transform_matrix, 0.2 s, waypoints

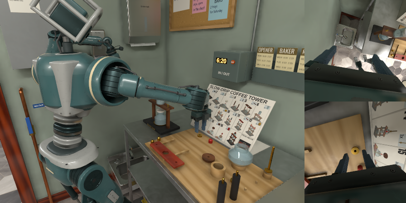R 533 -380 55, 0 0 -100, 91 -42 0, 42. L 511 226 348, 24 -19 -95, -40 -91 8, 110. Base. Camera -385 -722 566, 76 56 -33, 59 -81 -2
right matrix: 0.416 0.909 0.004 0.533 0.909 -0.416 0.002 -0.380 0.003 0.003 -1.000 0.055; gripper: 0.042
left matrix: 0.887 -0.397 0.237 0.511 -0.358 -0.914 -0.191 0.226 0.293 0.084 -0.952 0.348; gripper: 0.110
base: 0.000 0.000 0.000

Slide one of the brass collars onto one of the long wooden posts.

right matrix: 0.417 0.909 0.006 0.532 0.909 -0.417 0.002 -0.381 0.004 0.004 -1.000 0.040
